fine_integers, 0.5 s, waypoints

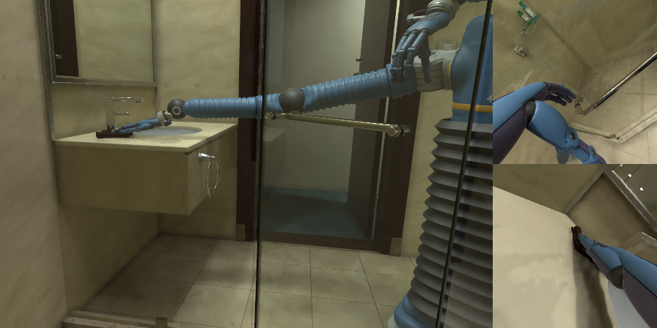R 886 -1008 727, 26 -19 -95, 77 -56 32, 31, tips 62 120 84, 29 160 111, 6 172 117, -19 163 112. L 535 -44 1017, 0 0 -100, -100 0 0, 116, tips 15 27 139, 23 -111 142, 6 -111 142, -10 -112 137. Camera 1354 408 976, -57 -79 -21, -81 58 2
88633,-100767,72676,25378,12910,2094,3086,6186,12038,8377,2899,16036,11108,623,17212,11720,-1860,16293,11185,53480,-4388,101704,22229,-22189,-46,11620,1517,2681,13882,2302,-11085,14219,602,-11087,14208,-1048,-11157,13744

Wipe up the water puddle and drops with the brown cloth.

83117,-97073,72133,25708,12716,1909,2747,6276,12016,8403,2577,15782,11452,315,16847,12131,-1882,16211,11291,53407,-4475,101747,22230,-22190,-22,11620,1517,2681,13882,2302,-11085,14219,602,-11087,14208,-1048,-11157,13744
